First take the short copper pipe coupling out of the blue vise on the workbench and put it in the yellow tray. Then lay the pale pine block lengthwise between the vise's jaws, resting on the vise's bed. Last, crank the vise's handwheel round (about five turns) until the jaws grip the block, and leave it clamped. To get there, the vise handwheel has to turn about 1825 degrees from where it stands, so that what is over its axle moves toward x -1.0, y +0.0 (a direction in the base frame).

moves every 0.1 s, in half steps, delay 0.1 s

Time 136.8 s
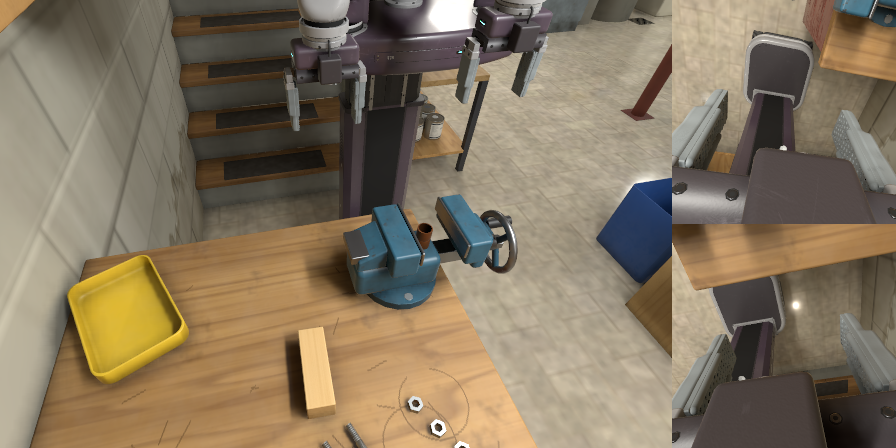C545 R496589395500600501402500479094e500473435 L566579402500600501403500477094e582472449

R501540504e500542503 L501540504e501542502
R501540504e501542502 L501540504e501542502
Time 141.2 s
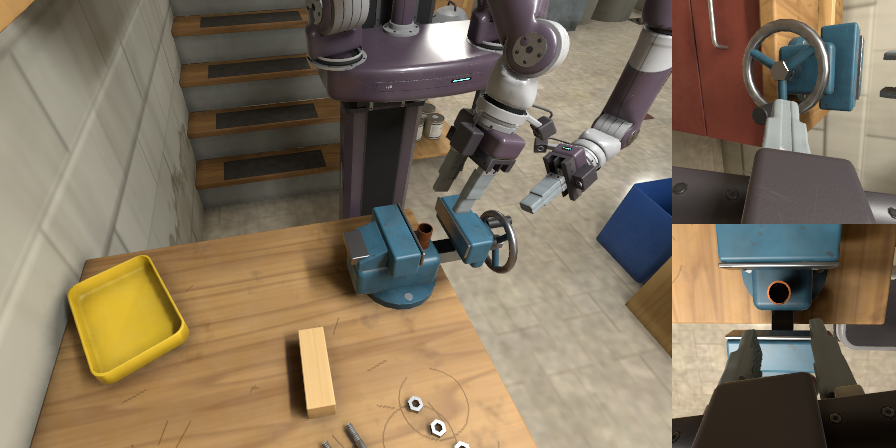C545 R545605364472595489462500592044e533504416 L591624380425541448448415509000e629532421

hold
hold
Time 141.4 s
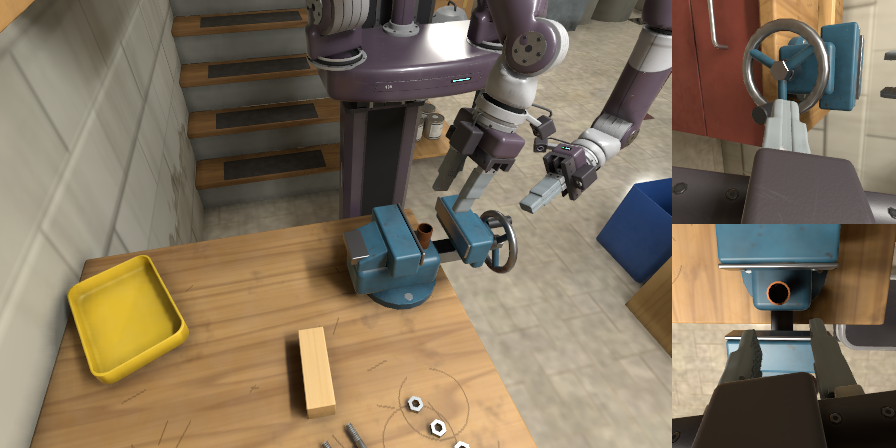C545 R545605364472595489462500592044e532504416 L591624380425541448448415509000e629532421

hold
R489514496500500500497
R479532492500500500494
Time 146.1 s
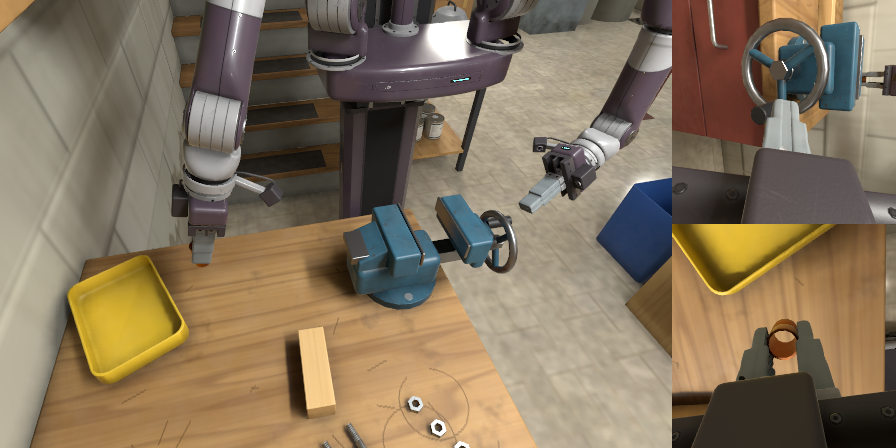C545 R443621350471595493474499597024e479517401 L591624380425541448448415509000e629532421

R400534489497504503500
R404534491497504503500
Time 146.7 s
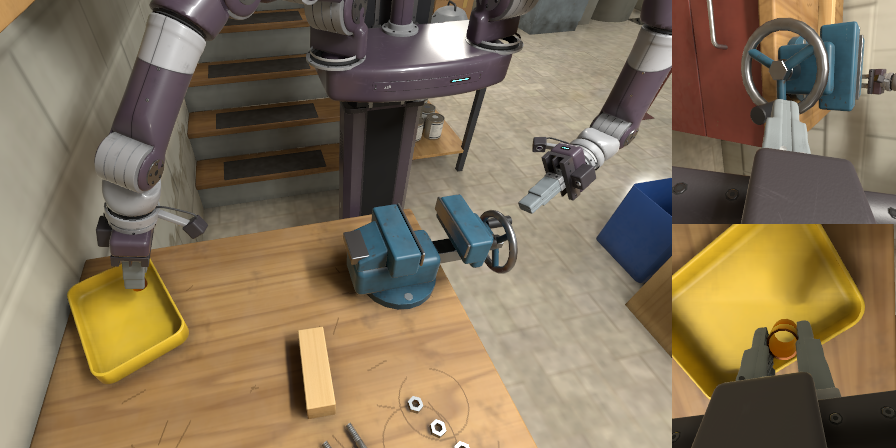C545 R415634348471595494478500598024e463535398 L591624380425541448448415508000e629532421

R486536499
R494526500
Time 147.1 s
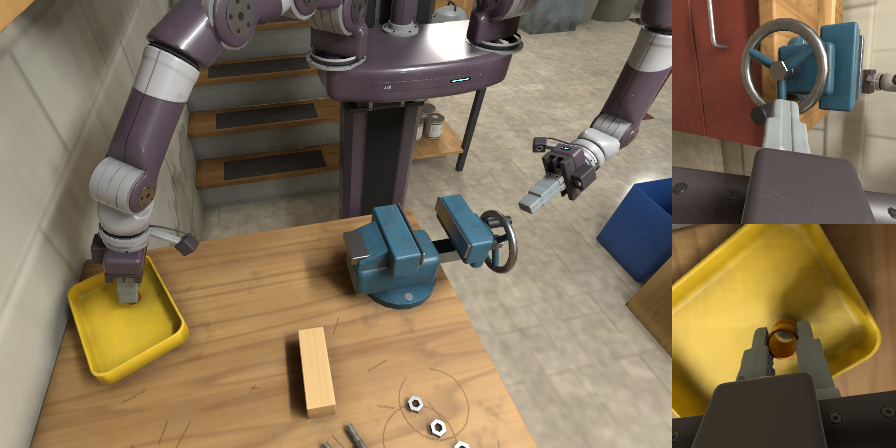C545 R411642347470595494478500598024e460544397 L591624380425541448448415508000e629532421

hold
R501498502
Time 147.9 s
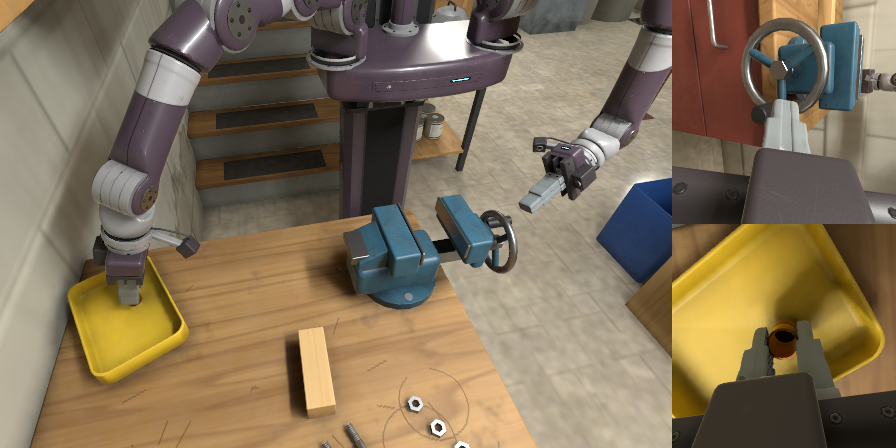C545 R411643347470595493478500598023e460544397 L591624380425541448448415509000e629532421

R501500502
hold
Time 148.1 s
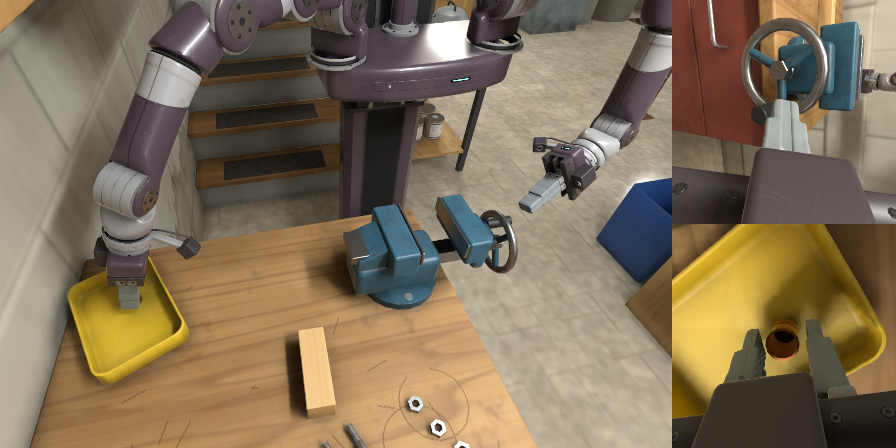C545 R412644347470595494478500598038e460545397 L591624380425541448448415509000e629532421

hold
hold
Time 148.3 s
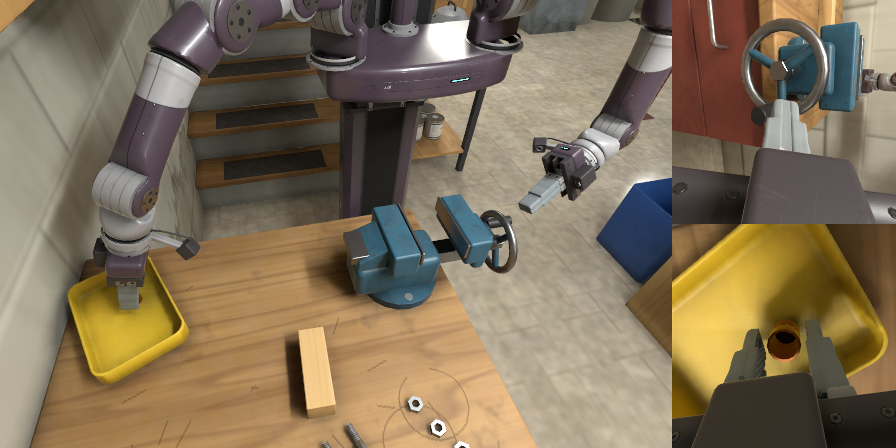C545 R411643347470595493478500598038e460545397 L591624380425541448448415508000e629532421

R503492503
R505472503
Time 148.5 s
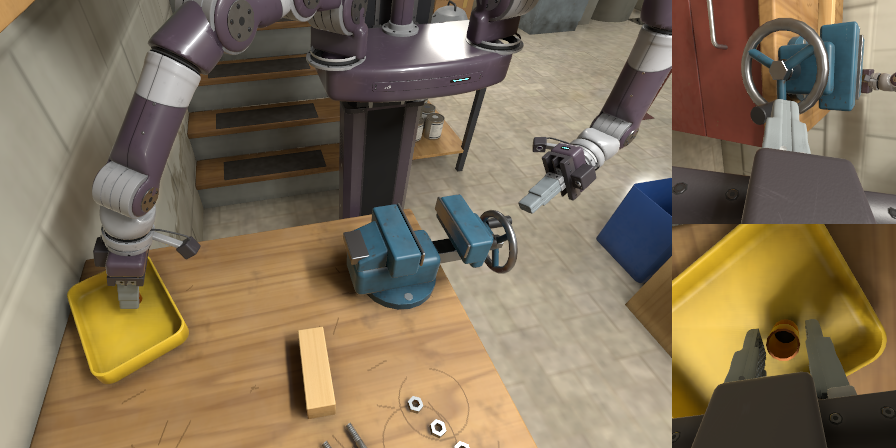C545 R412643347470595493478500598038e460545397 L591624380425541448448415509000e629532421

R510450505
R521432503500498500500
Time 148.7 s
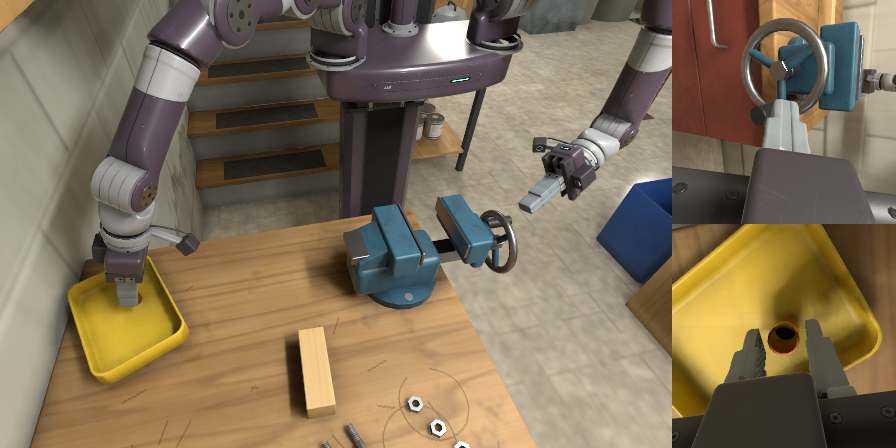C545 R412640347470595493478500598038e460543397 L590624380425541448448415508000e629532421

R534428499500492500504
R546438494500480500500
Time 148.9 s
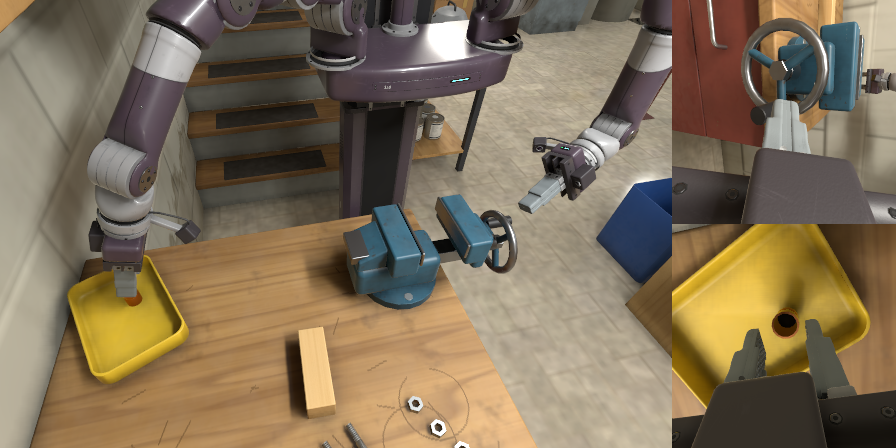C545 R414633347470595492477500597038e462537398 L591624380425541448448415509000e629532421

R556454491500468500503
R565464486500462500500 L501498502
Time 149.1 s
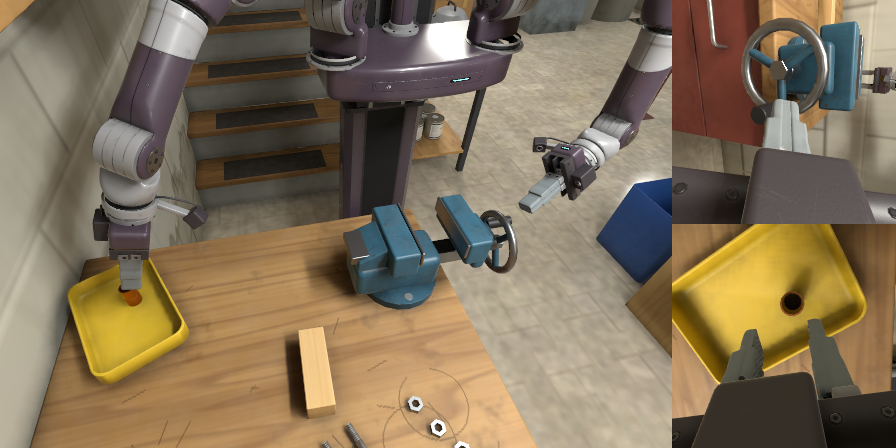C545 R419627346470595490468501595045e465530399 L591624380425541448448415509000e629532421

R571470483500462500503
R573472484500462500500
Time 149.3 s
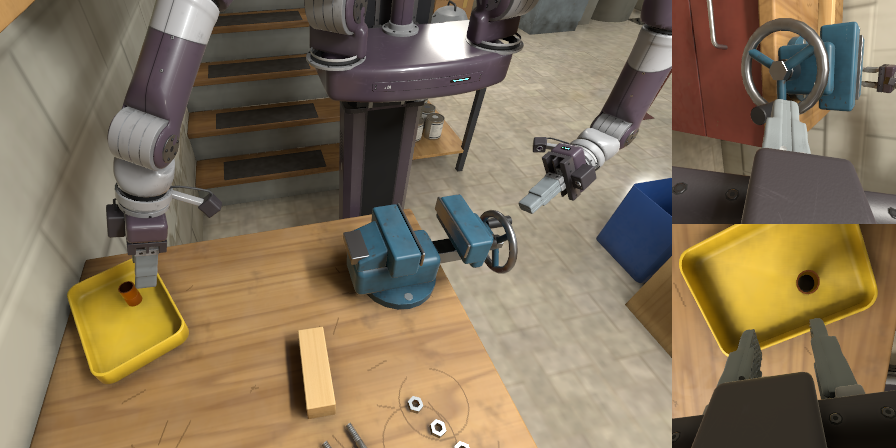C545 R426623344472595485455501590048e468525400 L591624380425541448448415509000e629532421

R575472485500462500503
R575472485500462500500
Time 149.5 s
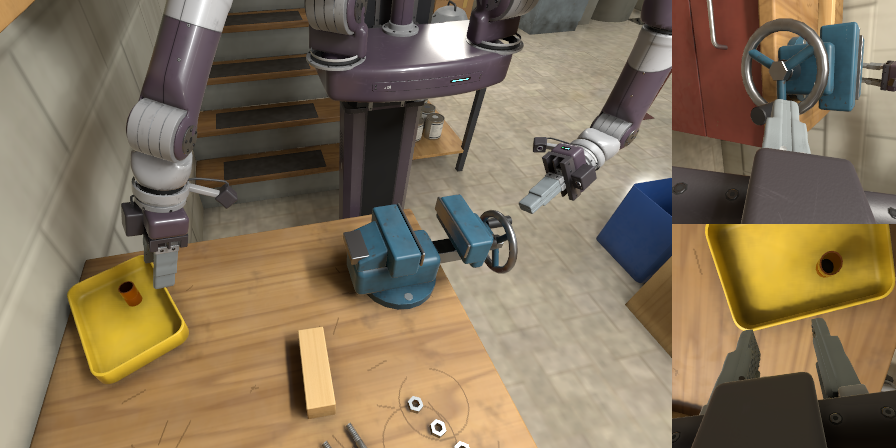C545 R433621342474595481444501583051e472521401 L591624380425541448448415509000e629532421

R573474484500460500500
R573478484500460500500
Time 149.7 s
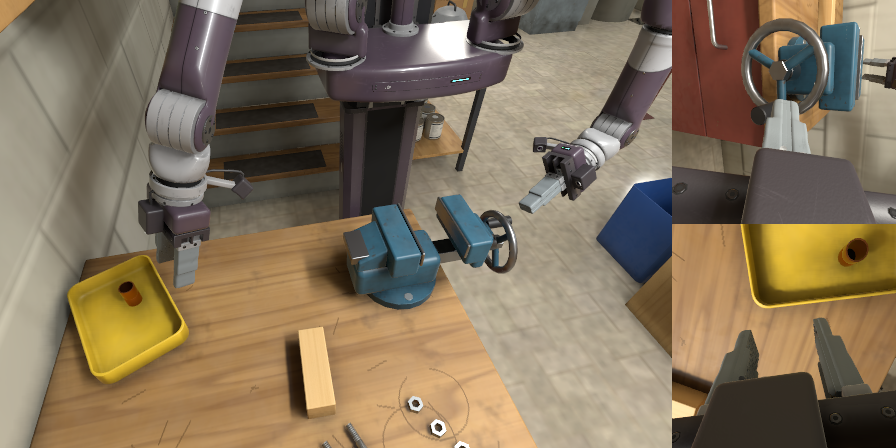C545 R441618340476595478433500574051e476518401 L591624380425541448448415509000e629532421

R572482482500462500506
R572486482500462500500
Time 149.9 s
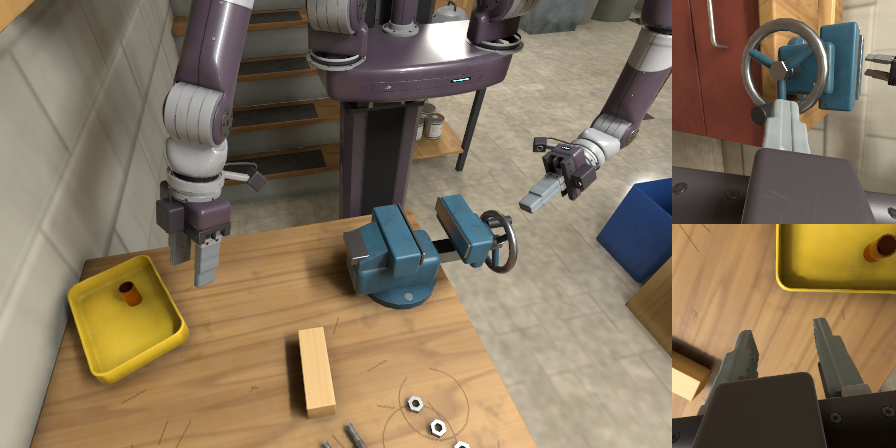C545 R448616338479594475423500564057e479515402 L591624380425541448448415509000e629532421

R571492481499460498500
R571498481499460498500
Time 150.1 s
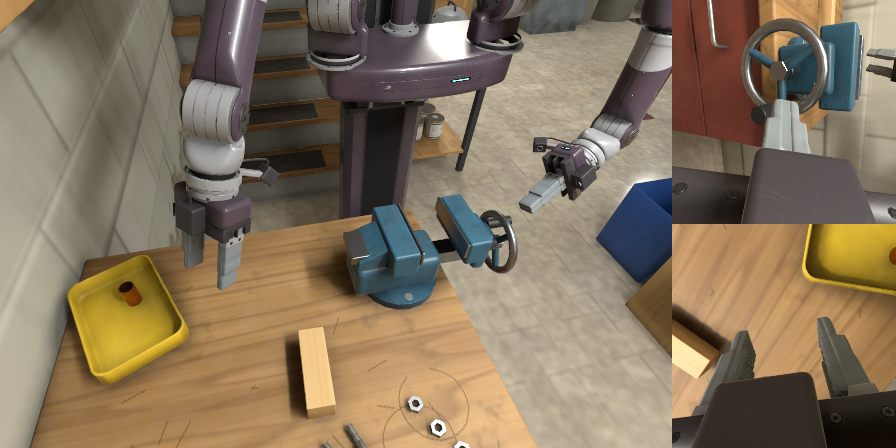C545 R456615335483594472415500553057e482514402 L591624380425541448448415509000e629532421

R568502480500462500505
R568506480500462500500
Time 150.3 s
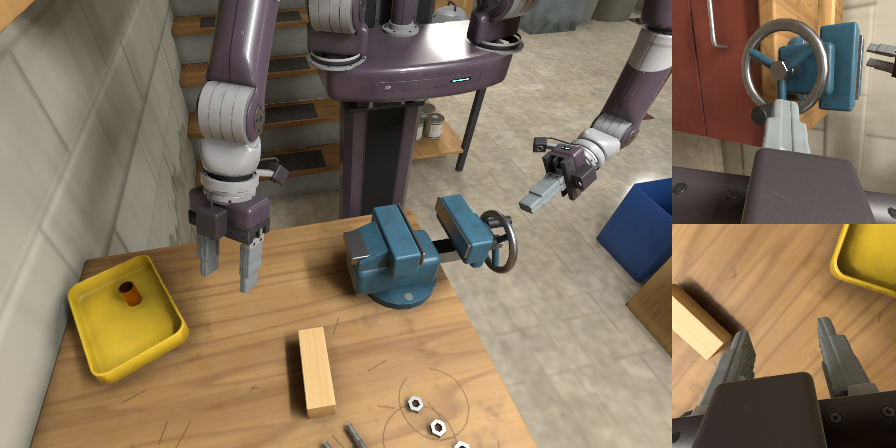C545 R463615333487594470408500540062e485513401 L591624380425541448448415509000e629532421

R568510478499462498503
R567516479499462498500
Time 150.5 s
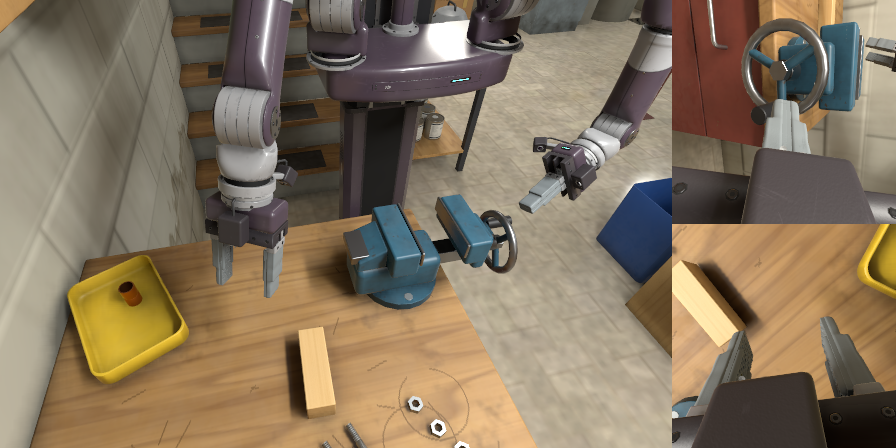C545 R470616330491594468404500527065e487514400 L591624380425541448448415509000e629532421

R564522479497460500503
R564528476497460500500
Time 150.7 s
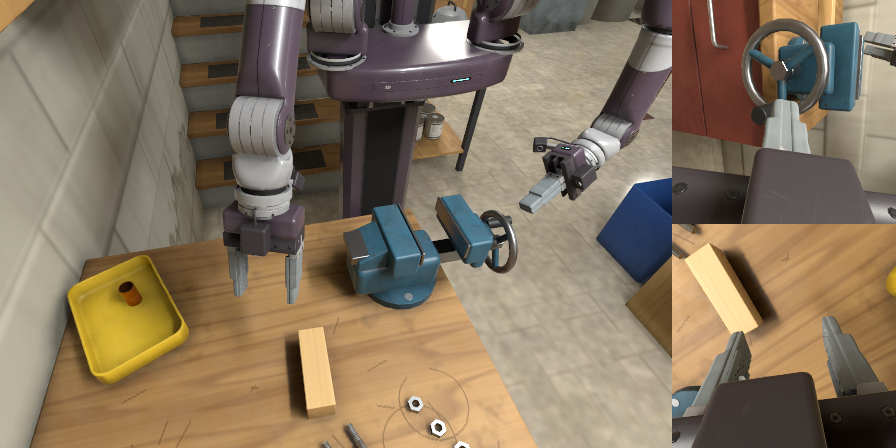C545 R477618328495594467401500513068e489515399 L591624380425541448448415508000e629532421

R562532477499462498500
R554530479500468500500
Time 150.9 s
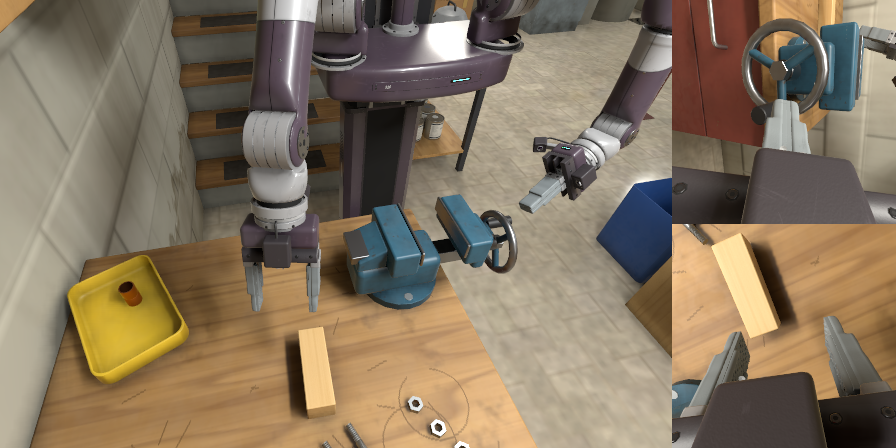C545 R483621325500594466400500499068e491518397 L591624380425541448448415509000e629532421

R542524484498474501500
R525514492497484500500
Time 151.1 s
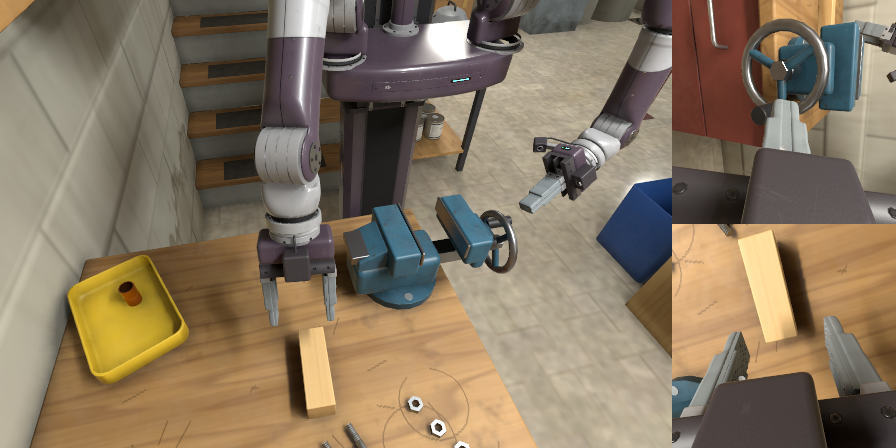C545 R488624323503594467401499488068e493521394 L591624380425541448448415508000e629532421

R508504501499494498503
hold
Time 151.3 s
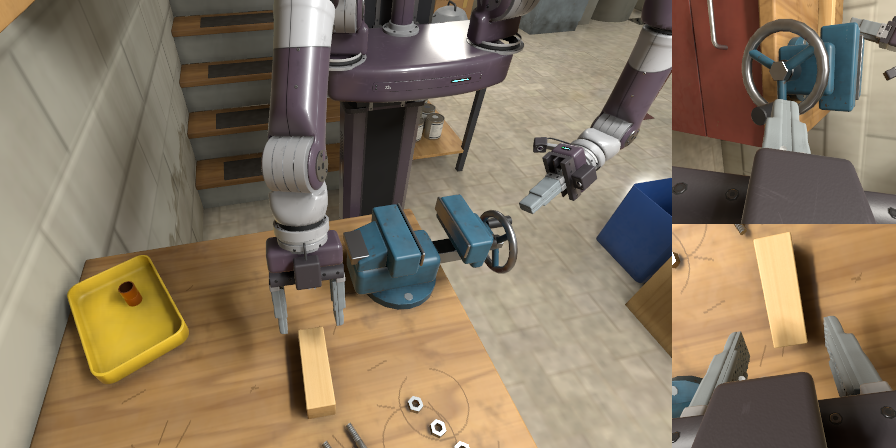C545 R491626322505594466401499483068e494523393 L591624380425541448448415508000e629532421

hold
hold
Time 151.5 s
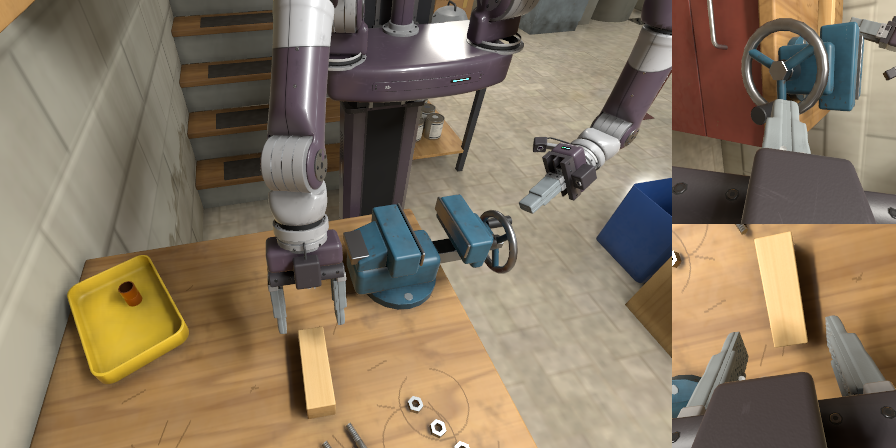C545 R490626322505594466401500483071e494523393 L591623380425541448448415509000e629532421

hold
R502510487500500500497
R503524473500500500493
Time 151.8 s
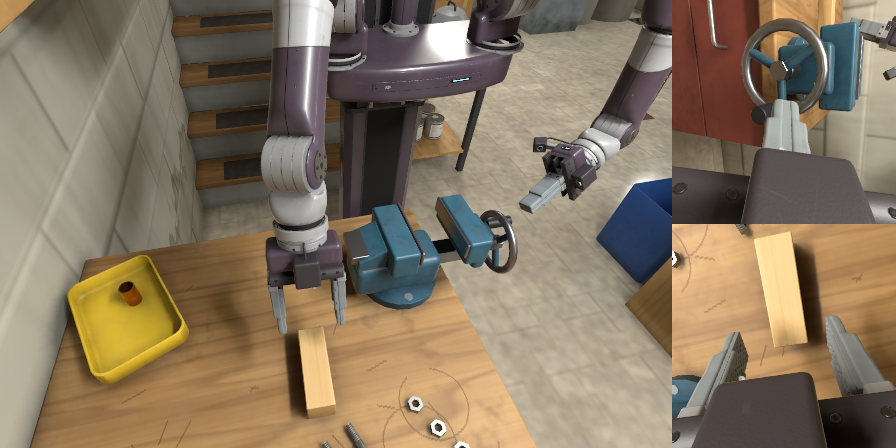C545 R490626322505594466401500483071e494523393 L591624380425541448448415509000e629532421

R505538466
R505542463500500500500
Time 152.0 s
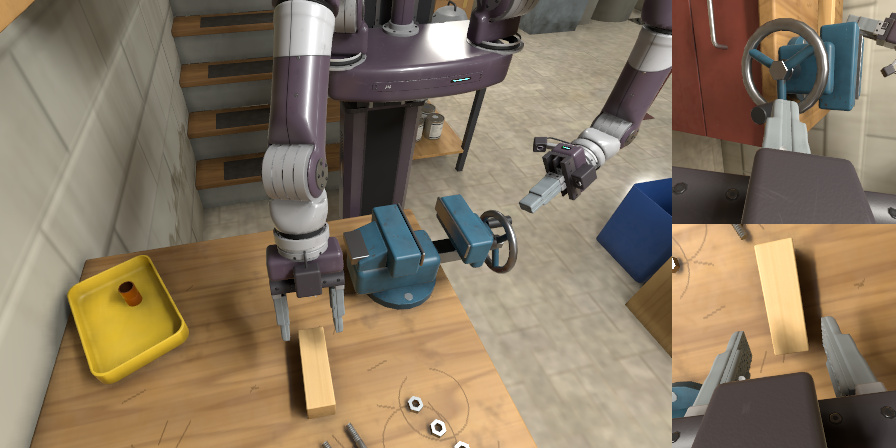C545 R491628319506594467401500483064e494527391 L591623380425541448448415509000e629532421

R505540469
R504536478
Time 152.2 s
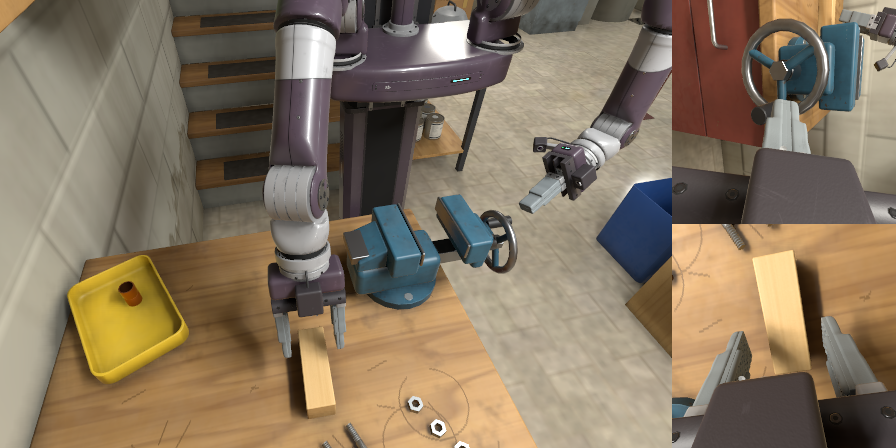C545 R491632316506594467401500483064e494533388 L591624380425541448448415508000e629532421

R504530486
R502526490
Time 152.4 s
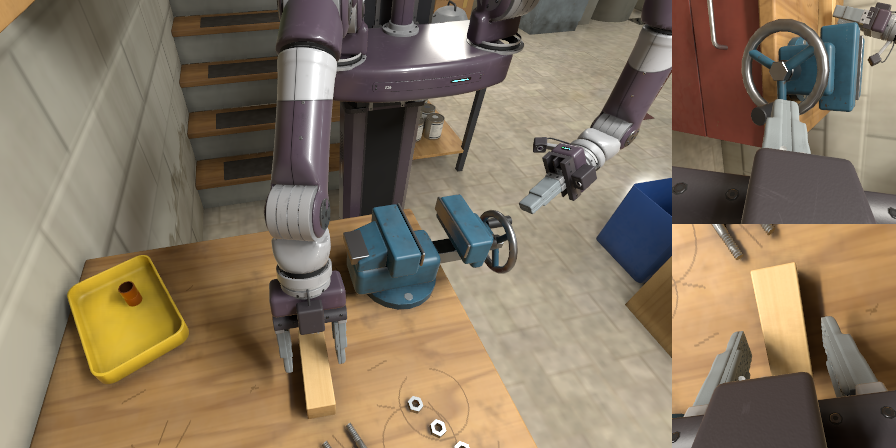C545 R492637312506594467401500483064e495539387 L591624380425541448448415508000e629532421

R502516496
hold
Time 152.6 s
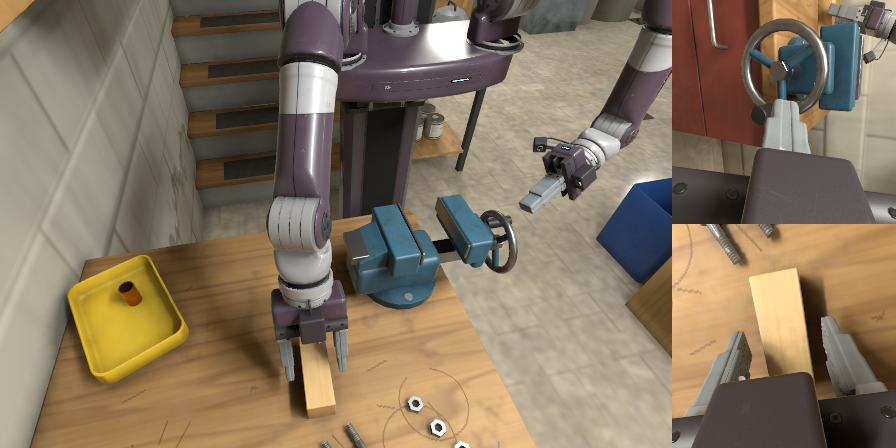C545 R492640311506594467401500483064e495542386 L591624380425541448448415509000e629532421

hold
R500498503500500500460
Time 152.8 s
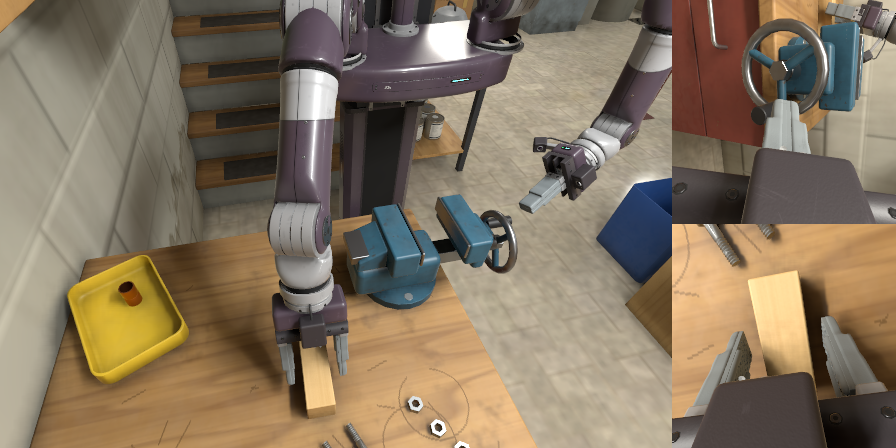C545 R492641311506594467401500483064e495543385 L591624380425541448448415508000e629532421

R498498501500500500460
R498498501500500500460
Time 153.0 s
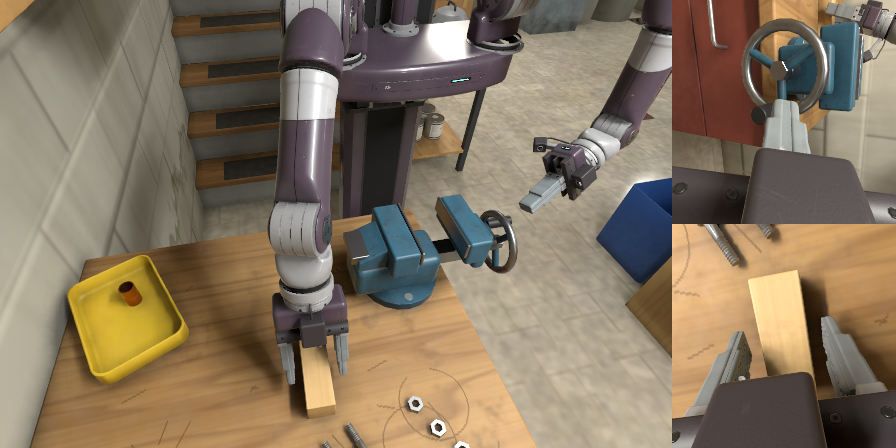C545 R492641311506594467401500483054e495543385 L591624380425541448448415509000e629532421

R500496503500500500490
R500496503500500500490
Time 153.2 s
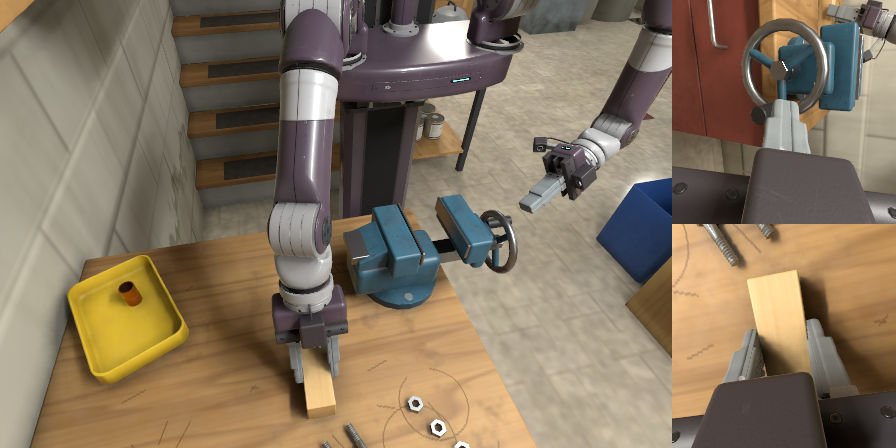C545 R492641311506594467401500483039e495543385 L591624380425541448448415509000e629532421

R501498502498500501490
hold
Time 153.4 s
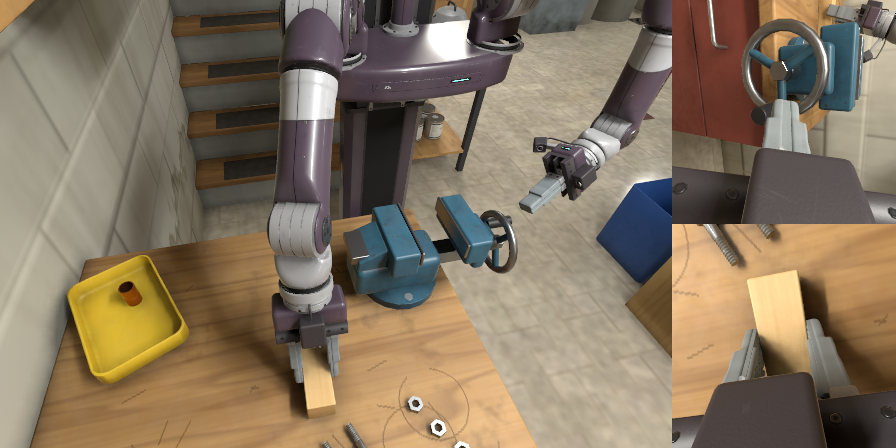C545 R492641311506594467401500483039e495543385 L591624380425541448448415509000e629532421

hold
R500498503
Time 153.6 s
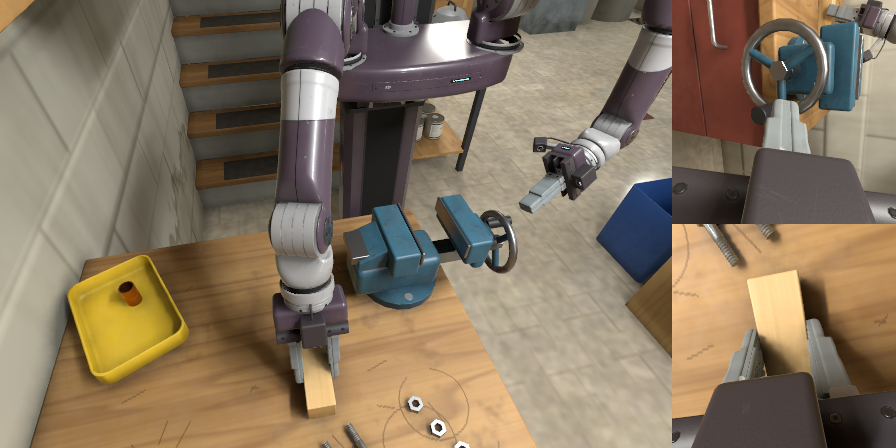C545 R492641311505594467401499483039e495543385 L591624380425541448448415509000e629532421

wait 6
R502472506
R504442507
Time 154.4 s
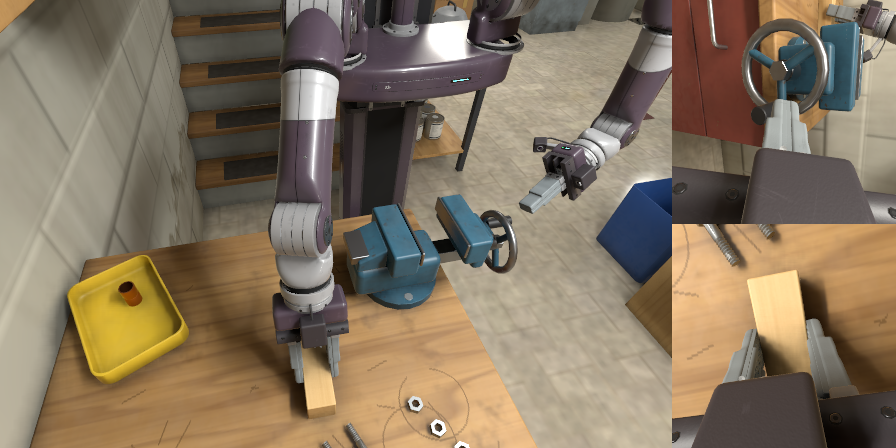C545 R492641311505594467401500483039e495543385 L591624380425541448448415509000e629532421

R504410507499498498500
R508394512
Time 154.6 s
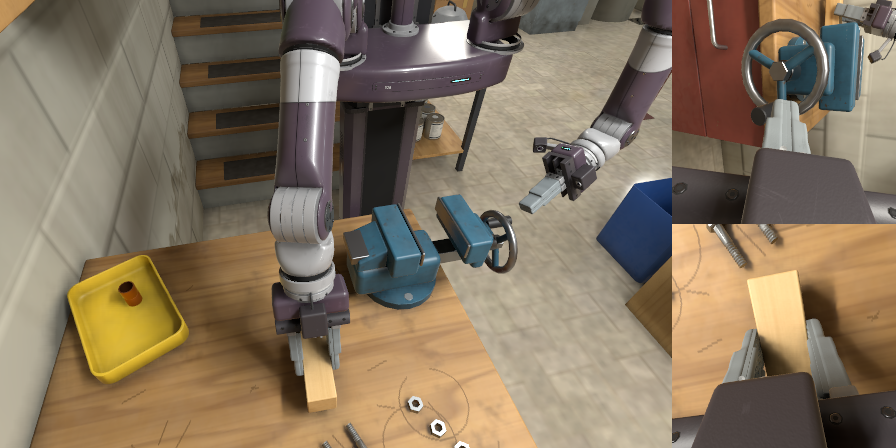C545 R492634311505594467401499483039e495538387 L591624380425541448448415509000e629532421

R513384518
R524388527503498500500
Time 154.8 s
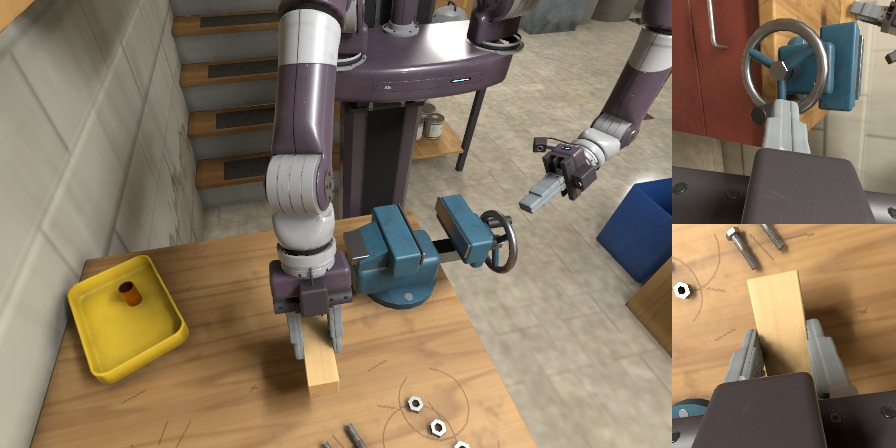C545 R493622312506594466402500483039e496530389 L591624380425541448448415509000e629532421

R538402544
R556420560500498500500
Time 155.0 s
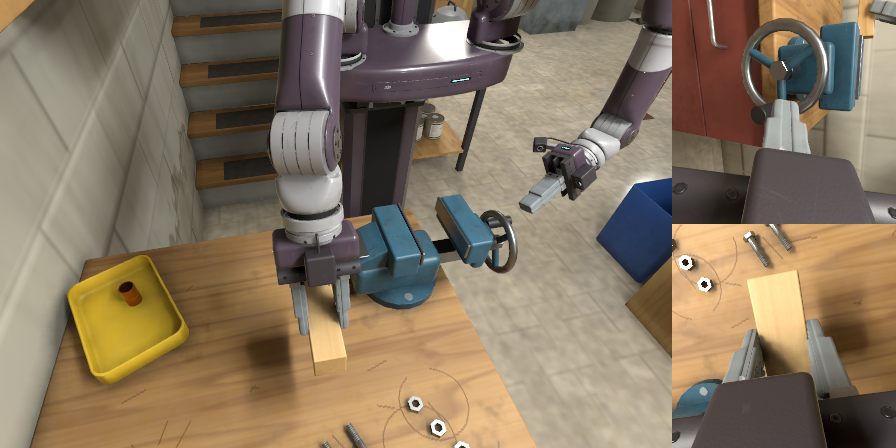C545 R496611315506594467402500482039e497521393 L591624380425541448448415509000e629532421

R567446574500498500500
R577468582
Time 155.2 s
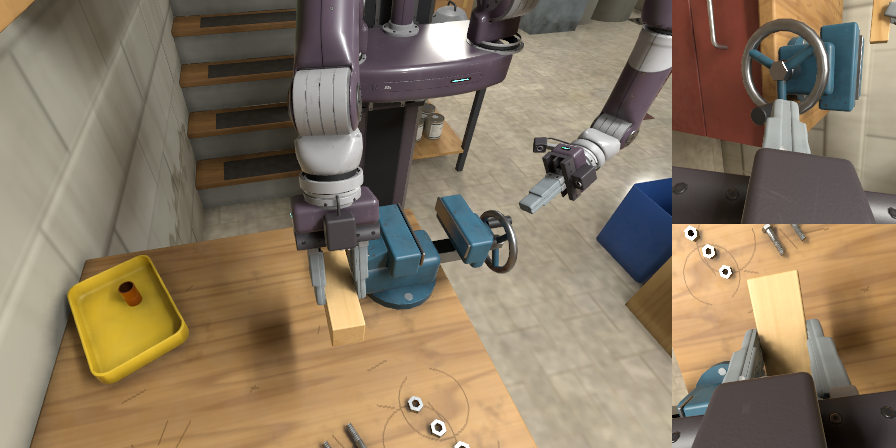C545 R502604321506594466402499482039e500513399 L591624380425541448448415509000e629532421

R581486586502496499500
R579496587
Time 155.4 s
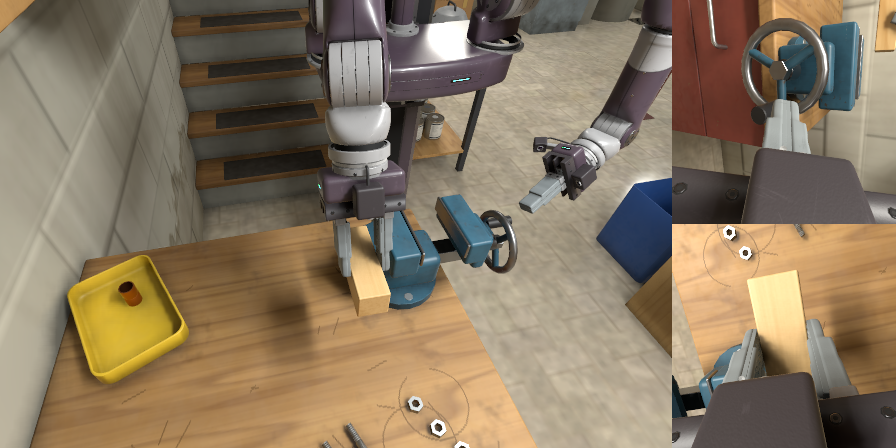C545 R511602330506594466402499481039e504506405 L591623380425541448448415509000e629532421

R579498587
R579498587
